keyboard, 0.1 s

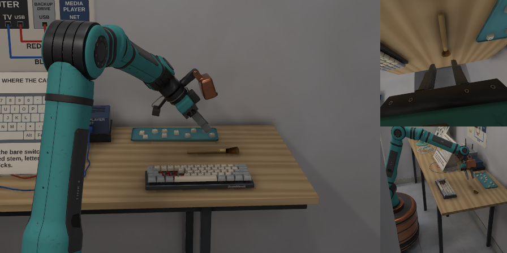R 54 628 1835, 65 75 10, -16 0 99, 36. Base. Camera 1486, 0 33 95, 100 -1 0

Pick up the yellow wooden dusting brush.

> d1 f2
